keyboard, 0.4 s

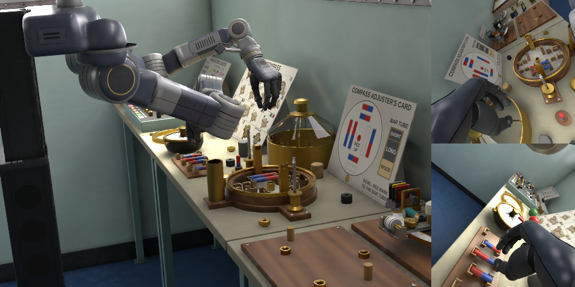R -94 511 1903, -4 99 11, -30 -12 94, 15, tips 15 32 124, 24 62 125, 7 62 125, -10 40 66, -21 39 60. L 119 395 1852, 0 100 0, -60 0 80, 16, tips 15 -31 125, 24 -62 125, 6 -62 125, -10 -40 66, -22 -39 59. Base. Camera 588, -2 26 96, 100 6 0

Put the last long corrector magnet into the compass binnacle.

R> a5 f18 w6
